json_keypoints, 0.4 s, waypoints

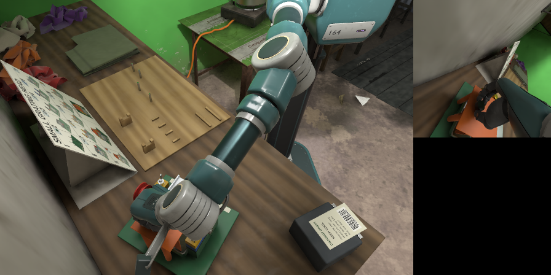R 570 -541 947, -7 5 -100, -60 -80 1, 15, tips 15 30 124, 24 61 125, 7 59 125, -10 43 56, -22 42 51. Base. Camera 837 -440 1556, -64 4 -77, 8 100 -2
{"arm": {"points": [578.9, -546.8, 1066.9, 580.6, -527.0, 947.3, 559.5, -555.0, 947.5], "thumb": [14.9, 30.5, 124.1], "index": [24.0, 61.5, 124.8], "middle": [6.5, 59.5, 125.1], "ring": [-10.5, 43.2, 55.7], "little": [-22.0, 41.7, 50.8]}, "base": [0.0, 0.0, 0.000]}

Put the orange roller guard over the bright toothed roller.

{"arm": {"points": [578.9, -546.4, 1063.2, 576.1, -532.5, 943.6, 563.9, -548.7, 943.8], "thumb": [17.0, 54.5, 115.1], "index": [21.6, 47.9, 119.5], "middle": [5.7, 50.3, 121.0], "ring": [-10.7, 42.9, 55.6], "little": [-21.6, 41.6, 50.8]}}
